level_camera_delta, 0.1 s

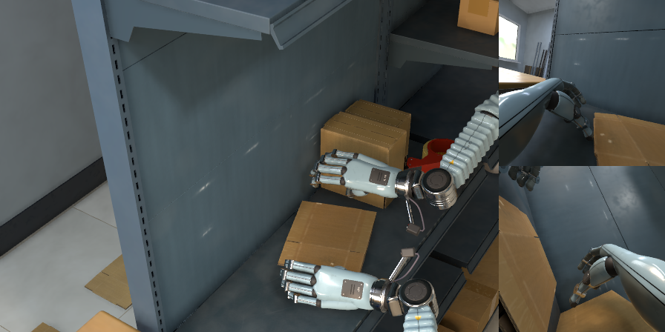R 143 1037 1357, -33 71 62, -89 -45 5, 70, tips 16 46 128, 25 132 127, 6 132 127, -11 133 122, -27 136 106. L 74 1092 1140, -24 58 78, 95 30 7, 69, tips 15 -47 128, 25 -132 127, 6 -132 127, -11 -133 122, -27 -136 106. Camera 1124, -3 58 81, 100 5 0

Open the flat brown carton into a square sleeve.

R501499504500500500499t500500500i500500500m500499500r500500500l500500500 L499497496500500500502t501502500i500500500m500500500r500500500l500500500
